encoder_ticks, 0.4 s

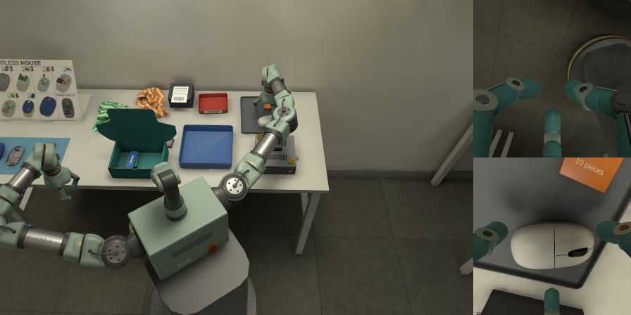R joints 111 70 -119 54 -112 105 -97, 442 -668 66, 0 0 -100, -71 -71 0, 96, tips 0 -56 146, 49 28 146, -49 28 147. L joints 123 55 -108 112 -106 112 -57, 428 290 173, 0 0 -100, 25 -97 0, 29, tips 0 23 146, 20 -11 147, -20 -11 147. Torso joints 249. Base. Camera -576 140 1413, 51 -31 -80, -53 -85 -1
3312,2848,696,2662,772,3244,947,96,0,-56,146,49,28,146,-49,28,147,3449,2675,814,3326,840,3321,1395,29,0,23,146,20,-11,147,-20,-11,147,249,0,0,2048

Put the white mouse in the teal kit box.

3250,2863,714,2684,804,3176,975,96,0,-56,146,49,28,146,-49,28,147,3449,2675,814,3326,840,3321,1395,30,0,23,147,20,-11,147,-20,-11,147,249,0,0,2048
